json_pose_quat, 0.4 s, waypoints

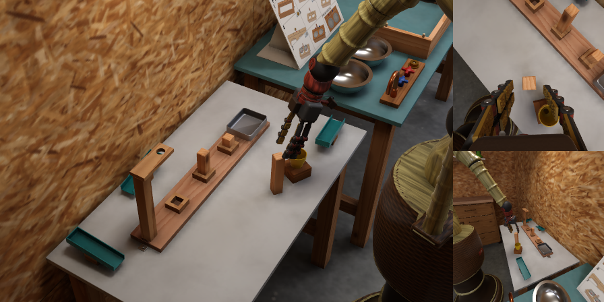R 482 156 173, 13 32 -94, 93 -38 0, 58. Base. Camera -412 1194 1415, 55 -49 -68, -67 -74 0
{"arm": {"position": [0.482, 0.156, 0.173], "rotation": [0.100, -0.816, -0.550, -0.146], "gripper": 0.058}, "base": [0.000, 0.000, 0.000]}

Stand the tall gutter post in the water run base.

{"arm": {"position": [0.490, 0.172, 0.124], "rotation": [0.100, -0.819, -0.547, -0.139], "gripper": 0.018}}
